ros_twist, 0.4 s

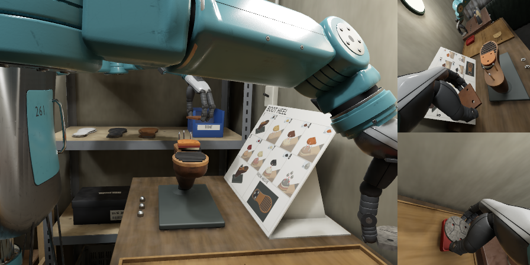R 611 -466 155, 0 0 -100, 78 -62 0, 55, tips 15 9 125, 21 78 126, 4 79 125. L 529 196 227, 0 0 -100, -45 89 0, 53, tips 15 -10 124, 24 -78 126, 6 -78 125. Base. Camera 308 -702 314, 24 96 -15, 97 -24 2

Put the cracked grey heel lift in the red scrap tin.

right_twist: {linear: {x: 0.026, y: -0.111, z: -0.090}, angular: {x: 0.00, y: 0.01, z: -0.14}}
right_gripper: {position: 0.040}
right_thumb: {thumb_x: 0.000, thumb_y: 0.000, thumb_z: 0.000}
right_index: {index_x: 0.000, index_y: 0.000, index_z: 0.000}
right_middle: {middle_x: 0.000, middle_y: 0.000, middle_z: 0.000}
left_twist: {linear: {x: 0.000, y: 0.000, z: 0.000}, angular: {x: 0.00, y: 0.00, z: 0.00}}
left_gripper: {position: 0.038}
left_thumb: {thumb_x: 0.000, thumb_y: 0.000, thumb_z: 0.000}
left_index: {index_x: 0.000, index_y: 0.000, index_z: 0.000}
left_middle: {middle_x: 0.000, middle_y: 0.000, middle_z: 0.000}
cmd_vel: {linear: {x: 0.000, y: 0.000}, angular: {z: 0.000}}
